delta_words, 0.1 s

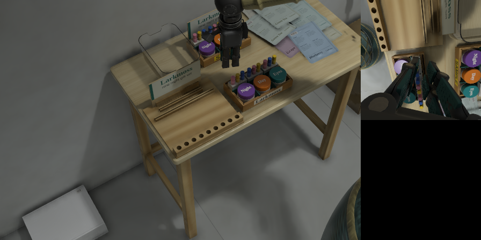R 75 1170 1055, 0 100 -1, -12 1 99, 19. Camera 1324, -5 81 58, 100 6 0

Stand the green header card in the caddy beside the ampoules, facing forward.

R left 54 up 7 near 3 tipaway 1 ccw 8
